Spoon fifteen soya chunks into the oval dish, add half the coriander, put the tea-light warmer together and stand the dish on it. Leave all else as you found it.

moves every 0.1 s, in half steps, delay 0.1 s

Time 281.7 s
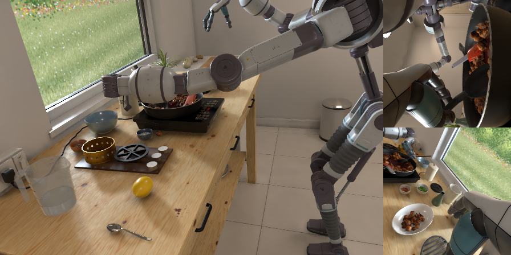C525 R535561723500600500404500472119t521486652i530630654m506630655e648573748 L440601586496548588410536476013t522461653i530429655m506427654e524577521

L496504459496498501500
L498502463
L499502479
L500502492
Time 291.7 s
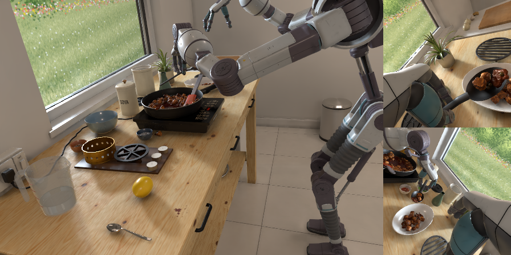C525 R535561723500600500404500472119t521486652i530630654m506630655e648573748 L477609665503600499548498412013t522461653i530429655m506427654e528587541

L508530528
L504516516
hold
hold
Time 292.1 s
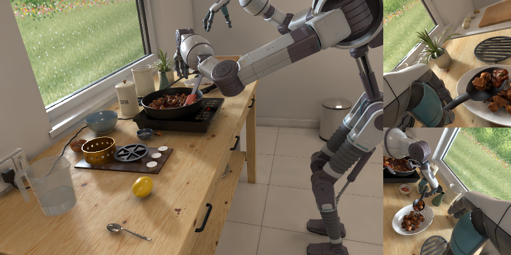C525 R535561723500600500404500472119t521486652i530630654m506630655e648573748 L479614670504600499549497413013t522461653i530429655m506427654e528588544

hold
hold
hold
hold
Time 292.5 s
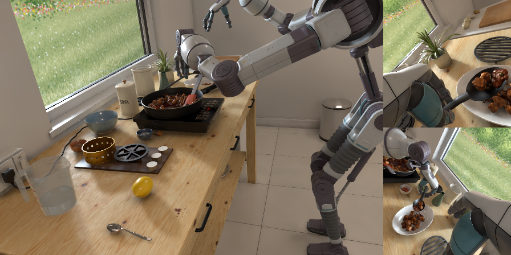C525 R535561723500600500404500472119t521486652i530630654m506630655e648573748 L479614670503600499549498413013t522461653i530429655m506427654e528588544

hold
hold
hold
hold
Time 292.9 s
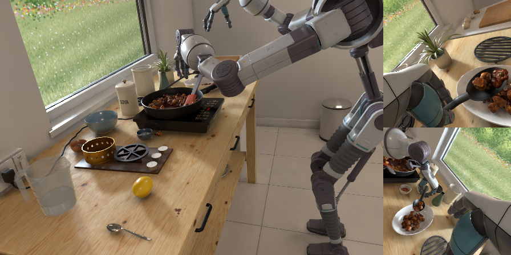C525 R535561723500600500404500472119t521486652i530630654m506630655e648573748 L479614670503600499549498413013t522461653i530429655m506427654e528588544

hold
hold
hold
hold
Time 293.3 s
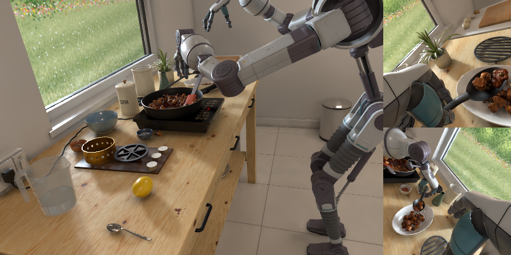C525 R535561723500600500404500472119t521486652i530630654m506630655e648573748 L479614670503600499549498413013t522461653i530429655m506427654e528588544

hold
hold
hold
hold
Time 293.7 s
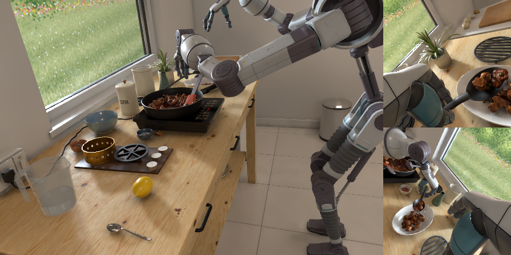C525 R535561723500600500404500472119t521486652i530630654m506630655e648573748 L479614670503600499549498413013t522461653i530429655m506427654e528588544

hold
hold
hold
hold
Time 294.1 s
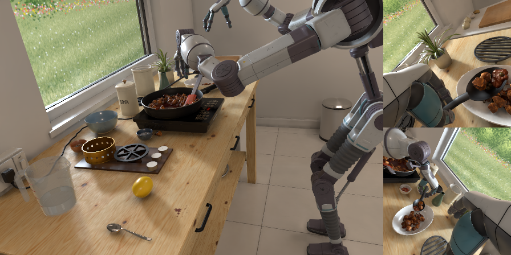C525 R535561723500600500404500472119t521486652i530630654m506630655e648573748 L479614670503600499549498413013t522461653i530429655m506427654e528588544

hold
hold
hold
hold
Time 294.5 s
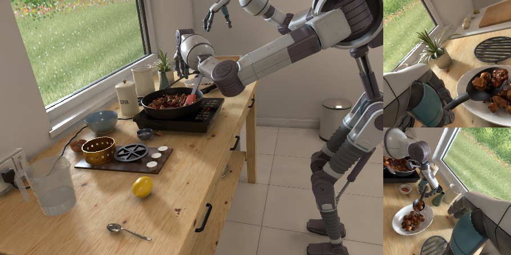C525 R535561723500600500404500472119t521486652i530630654m506630655e648573748 L479614670503600499549498413013t522461653i530429655m506427654e528588544

hold
hold
hold
hold
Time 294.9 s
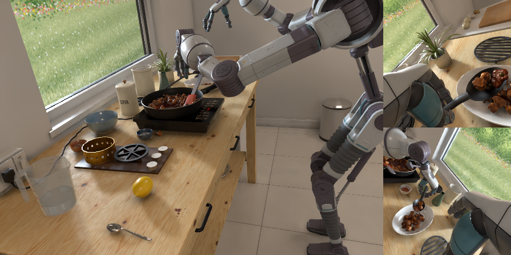C525 R535561723500600500404500472119t521486652i530630654m506630655e648573748 L479614670503600499549498413013t522461653i530429655m506427654e528588544

hold
hold
hold
hold
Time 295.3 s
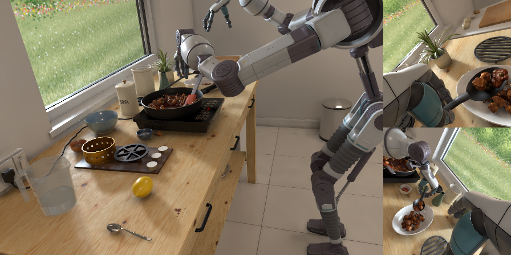C525 R535561723500600500404500472119t521486652i530630654m506630655e648573748 L479614670503600499549498413013t522461653i530429655m506427654e528588544

hold
hold
hold
hold
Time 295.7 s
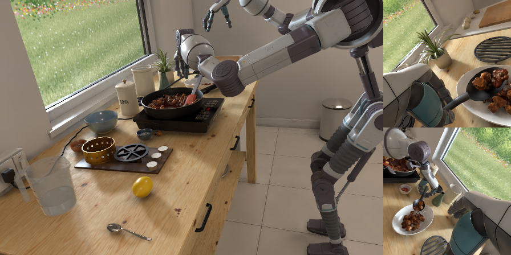C525 R535561723500600500404500472119t521486652i530630654m506630655e648573748 L479614670503600499549498413013t522461653i530429655m506427654e528588544

hold
hold
hold
hold
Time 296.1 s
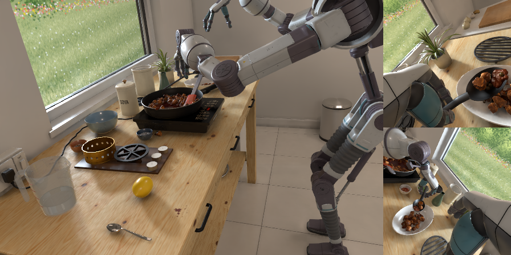C525 R535561723500600500404500472119t521486652i530630654m506630655e648573748 L479614670503600499549498413013t522461653i530429655m506427654e528588544

hold
hold
hold
hold
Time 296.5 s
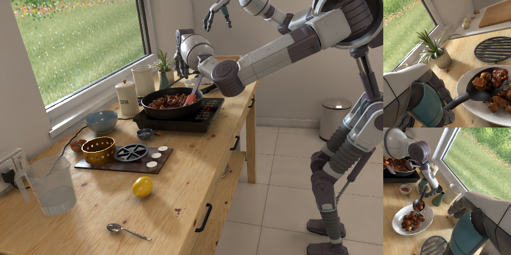C525 R535561723500600500404500472119t521486652i530630654m506630655e648573748 L479614670503600499549498413013t522461653i530429655m506427654e528588544

hold
hold
hold
hold
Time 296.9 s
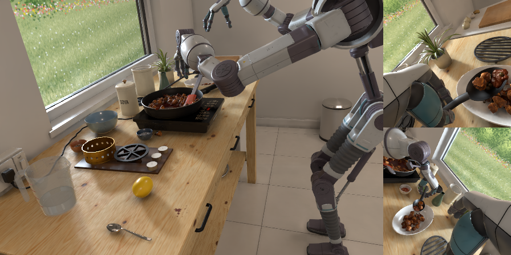C525 R535561723500600500404500472119t521486652i530630654m506630655e648573748 L479614670503600499549498413013t522461653i530429655m506427654e528588544

hold
hold
hold
hold
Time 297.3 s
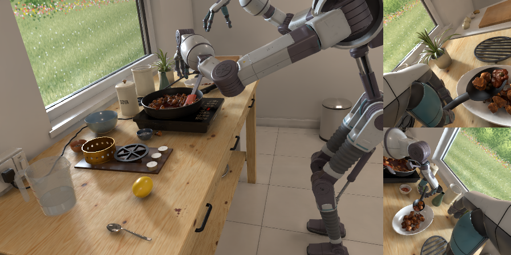C525 R535561723500600500404500472119t521486652i530630654m506630655e648573748 L479614670503600499549498413013t522461653i530429655m506427654e528588544

hold
hold
hold
hold
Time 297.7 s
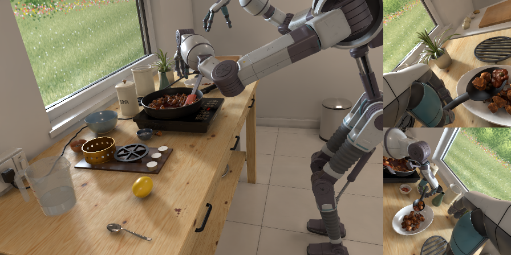C525 R535561723500600500404500472119t521486652i530630654m506630655e648573748 L479614670503600499549498413013t522461653i530429655m506427654e528588544

Lt502485496
hold
hold
hold
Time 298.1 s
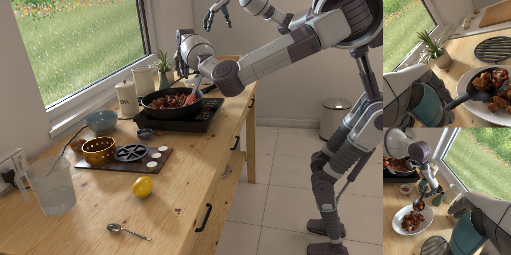C525 R535561723500600500404500472119t521486652i530630654m506630655e648573748 L479614670503600499549498413013t521461653i530429655m506427654e528588544

hold
hold
hold
hold
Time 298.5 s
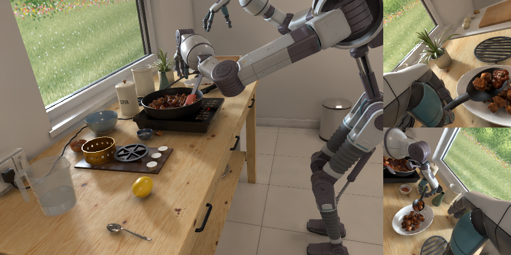C525 R535561723500600500404500472119t521486652i530630654m506630655e648573748 L479614670503600499549498413013t521461653i530429655m506427654e528588544

hold
hold
hold
hold
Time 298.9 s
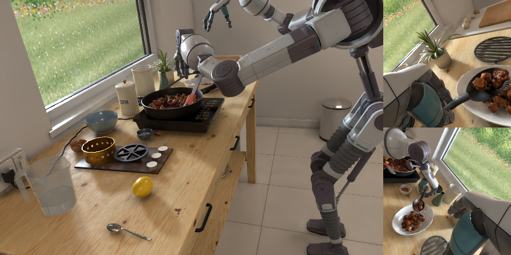C525 R535561723500600500404500472119t521486652i530630654m506630655e648573748 L479614670503600499549498413013t521461653i530429655m506427654e528588544

hold
L503500500499498501500
L507494502493498513500
L514488506487500524500
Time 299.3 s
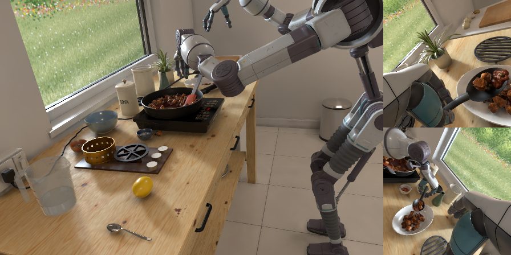C525 R535561723500600500404500472119t521486652i530630654m506630655e648573748 L479614670502600498550498413013t521461653i530429655m506427654e528588544

L521482510481502535500
L525482512477500542500
L525480512475500546500
L524482510475500546500
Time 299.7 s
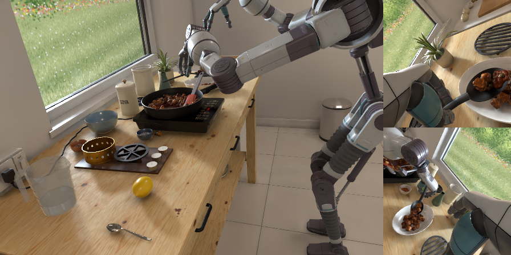C525 R535561723500600500404500472119t521486652i530630654m506630655e648573748 L482611671476596485550499414013t521461653i530429655m506427654e527583547

L524482510474500545500
L524484510474500545500
L525484512474500545500e495468538
L530488513474500545500e497470542
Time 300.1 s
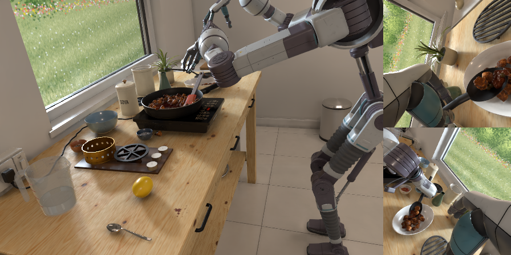C525 R535561723500600500404500472119t521486652i530630654m506630655e648573748 L486606672447579469550500414013t521461653i530429655m506427654e526578554

L539488520472500549500e501472555
L552492528471500550500e509476569
L562490535471500553500e514476581
L566492536469500555500e520476589
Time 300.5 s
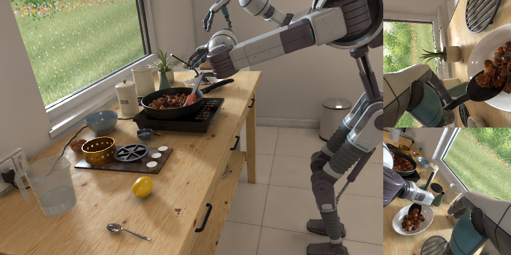C525 R535560723500600500404500472119t521486652i530630654m506630655e648573748 L493603676424549457550501414013t521462653i530429655m506427654e527573567

L566496536468500556500e524478594
L563494536468498556500e530480591
L560494533470498552500t504484496m501504498e536504580
L558496531472500549500e539530560
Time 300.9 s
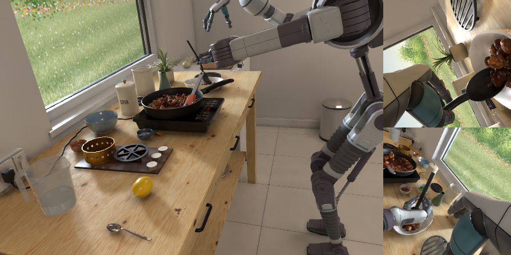C525 R535561723500600500404500472119t521486652i530630654m506630655e648573748 L506599683413505450550503413013t521462653i530429655m506427655e533570585

L545498523477500539500e532540539
L532494516483500528500e524536522
L515476507491500514500e513534502
L506462503497500506500e506528489
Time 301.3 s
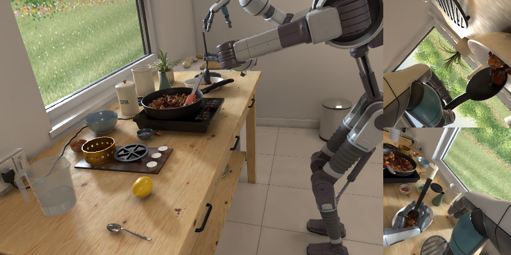C525 R535561723500600500404500472119t521486652i530630654m506630655e648573748 L515597688416476452549502413013t522462653i530429655m507428654e538578590

L499490499e504516493
L499530499e506514500
L500532500
L500516500
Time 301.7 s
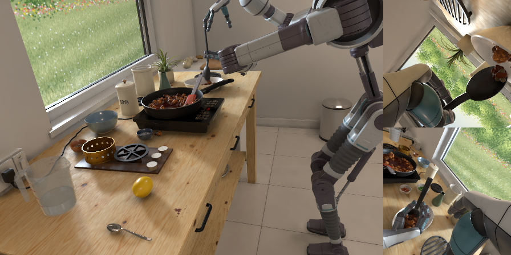C525 R535561723500600500404500472119t521486652i530630654m506630655e648573748 L515597688416475452549503413013t522462653i530429655m507428654e539581589

hold
L497500497501500499500
L487496493507500487500
L472494485513500473500
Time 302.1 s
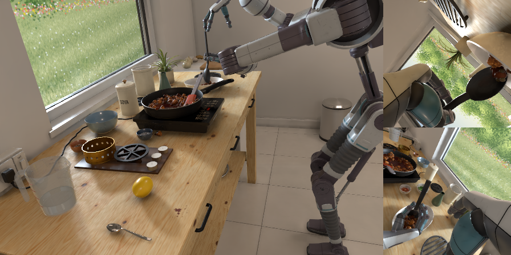C525 R535561723500600500404500472119t521486652i530630654m506630655e648573748 L515597688416476452549503413013t522462653i530429655m507428654e538582588

L455492477520500461500
L444490468526500452500
L437488464531500445500e477514433
L434488464532500444500
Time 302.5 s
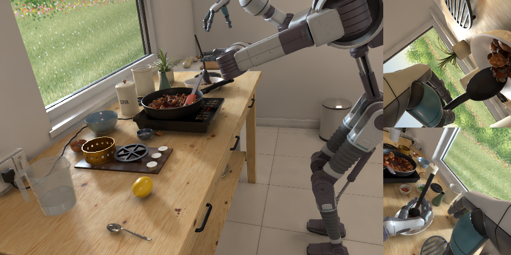C525 R535561723500600500404500472119t521486652i530630654m506630655e648573748 L505597682414510450550501413013t522462653i530429655m507428654e534585576

L434488466532500444500
L437488469532500444500
L447490479532500444500
L459490495532500444500e499512476
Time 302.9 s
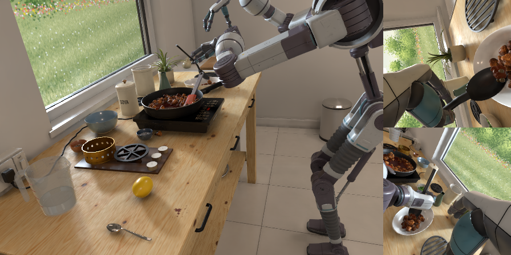C525 R535561723500600500404500472119t521486652i530630654m506630655e648573748 L492597676428555458551500414013t522462653i530429655m507428654e532589565

L474494514531500442500
L487492530532500444500
L497496540532500444500
L499498542532500444500
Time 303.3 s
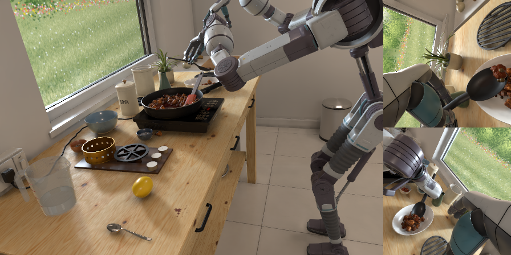C525 R535561723500600500404500472119t521486652i530630654m506630655e648573748 L489597680458587474551499414013t522462653i530429655m507428654e534591568

L501498541530500448500
L499500537526500452500m500503500
L500502528522500462500
L500500523517500472500
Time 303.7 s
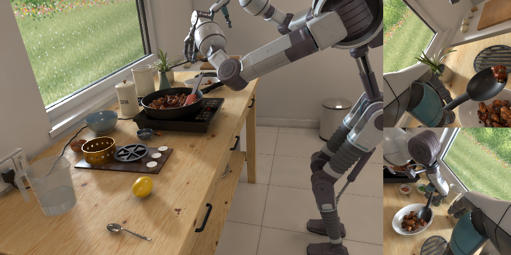C525 R535561723500600500404500472119t521486652i530630654m506630655e648573748 L490597689493599493550497413013t522462653i530429655m507427655e538593574

hold
L501500504504500496500
hold
L500500500
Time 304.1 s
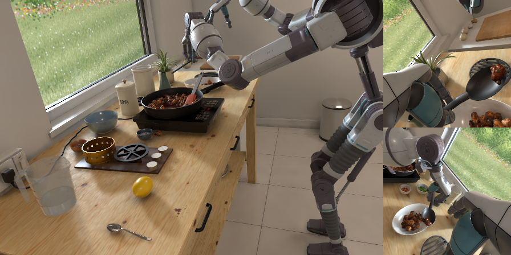C525 R535561723500600500404500472119t521486652i530630654m506630655e648573748 L491597692502600499549498413013t522462653i530429655m507428655e539594575

hold
hold
hold
hold
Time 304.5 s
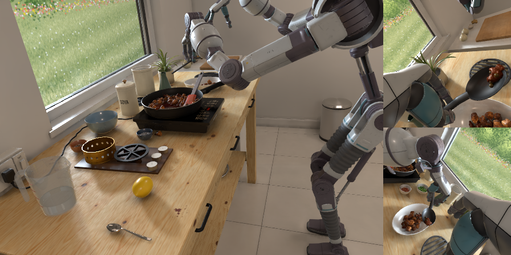C525 R535561723500600500404500472119t521486652i530630654m506630655e648573748 L491597692502600499549498413013t522462653i530429655m507428655e539594575

hold
hold
hold
hold
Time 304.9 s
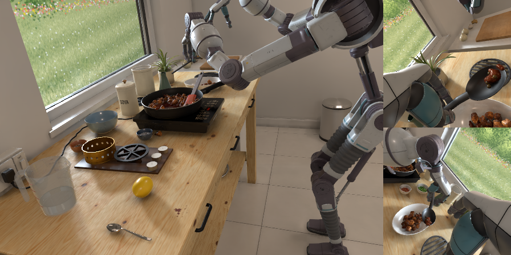C525 R535561723500600500404500472119t521486652i530630654m506630655e648573748 L491597692502600499549498413013t522462653i530429655m507428655e539594575

hold
hold
hold
hold
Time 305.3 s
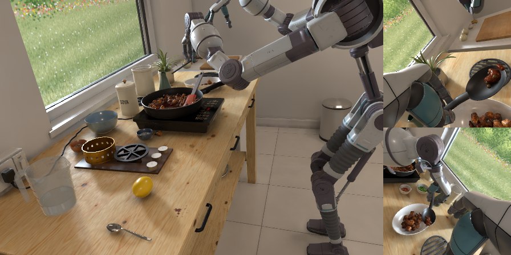C525 R535561723500600500404500472119t521486652i530630654m506630655e648573748 L491597692502600499549498413013t522462653i530429655m507428655e539594575

hold
hold
hold
hold
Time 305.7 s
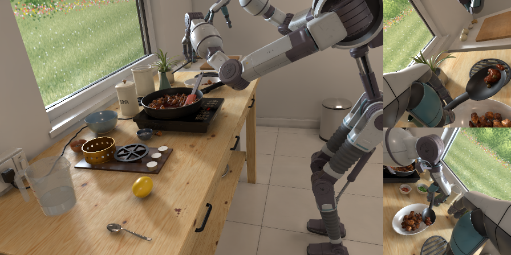C525 R535561723500600500404500472119t521486652i530630654m506630655e648573748 L491597692502600499549498413013t522462653i530429655m507428655e539594575

hold
hold
hold
hold
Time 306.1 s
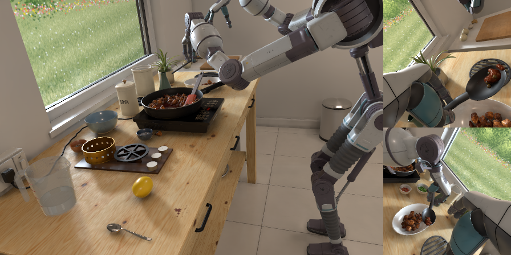C525 R535561723500600500404500472119t521486652i530630654m506630655e648573748 L491597692502600499549498413013t522462653i530429655m507428655e539594575

hold
Lt502484496m500504498
hold
hold
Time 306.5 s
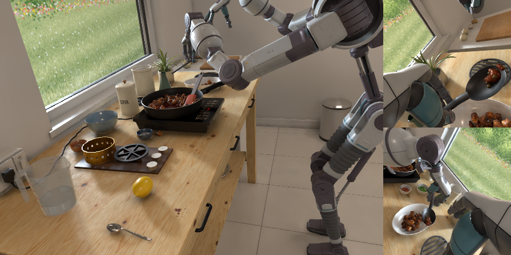C525 R535561723500600500404500472119t521486652i530630654m506630655e648573748 L491597692502600499549498413013t522462653i530429655m507428655e539594575

hold
hold
hold
hold
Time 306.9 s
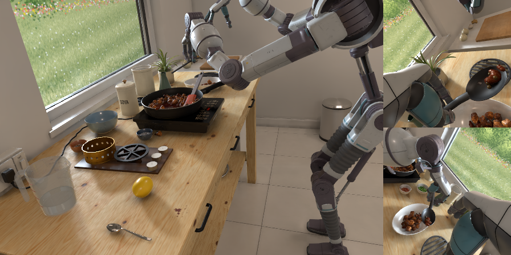C525 R535561723500600500404500472119t521486652i530630654m506630655e648573748 L491597692502600499549498413013t522462654i530429655m507428655e539594575

hold
hold
hold
hold
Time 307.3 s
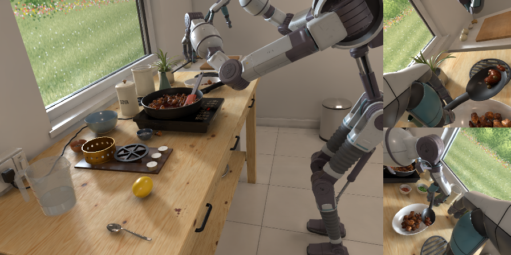C525 R535561723500600500404500472119t521486652i530630654m506630655e648573748 L491597692502600499549498413013t522462654i530429655m507428655e539594575

hold
L499500499
L497500497 B499498500
L496500496 B499497500
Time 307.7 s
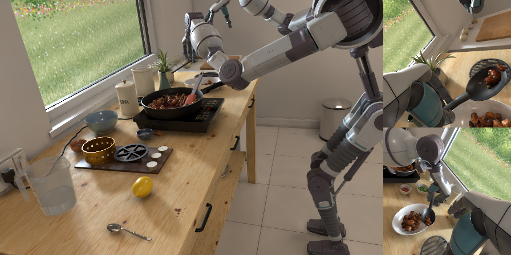C525 R535561723500600500404500472119t521486652i530630654m506630655e648573748 L491597692502600499549498413013t522462654i530429655m507428655e539594575

L496498496 B498496500
L494498494 B498495500
L492500489 B497494500
L490500487 B497493500
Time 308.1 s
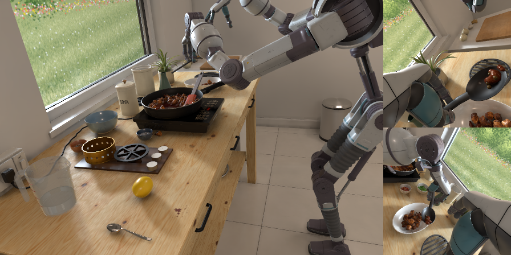C525 R537561725500600500404500472119t521486652i530630654m506630655e650573750 L491597692502600499549498413013t522462654i530429655m507428655e540594576

L489500486 B497492500
L486498486 B496490501
L485500484 B495489501
L485500484 B495489500
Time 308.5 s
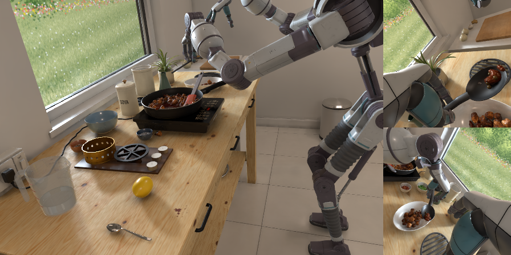C525 R539561727500600500404500472119t521486652i530630654m506630655e652573753 L491597691502600499550498413013t522462654i530429655m507428655e542594576

L485500481 B495488500
L482500479 B495487500
L479500478 B494487501
L479500478 B494486500
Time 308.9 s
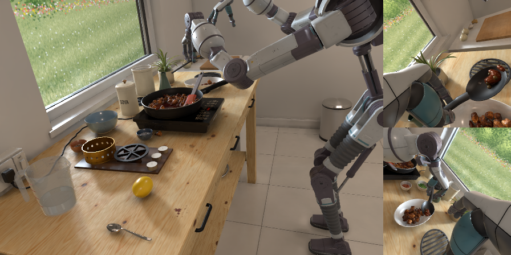C525 R543560732500600500404500472119t521486652i530630654m506630655e656573757 L491597692502600499550498413013t522462654i530429655m507428655e545594578

L481498477 B494485500
L481498477 B494485500
L478500477 B493485501
L476502476 B493484501
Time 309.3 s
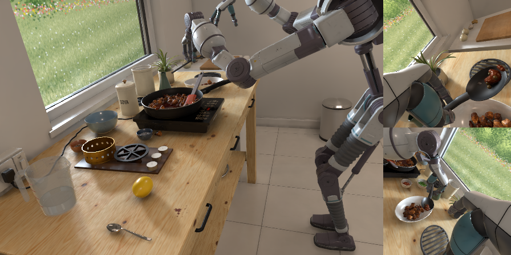C525 R547561737500600500404500472119t521486652i530630654m506630655e660573762 L491597692502600499550498413013t522462654i530429655m507428655e548594580

L476500473 B493484500
L478498474 B493484500
L478498474e490492479 B493484500
L478500474 B493483501
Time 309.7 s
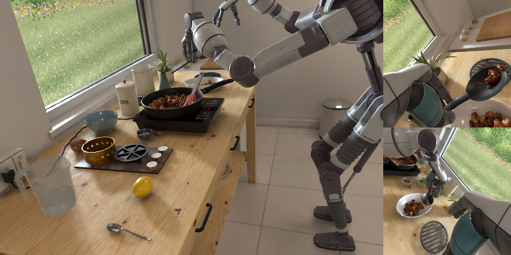C525 R552561742500600500404500472119t521486652i530630654m506630655e665573768 L491597691502600499550498413013t522462654i530429655m507428655e552593581

L478500474 B493484500
L478500477 B493484500
L478498477 B493484500
L478498474 B494484501
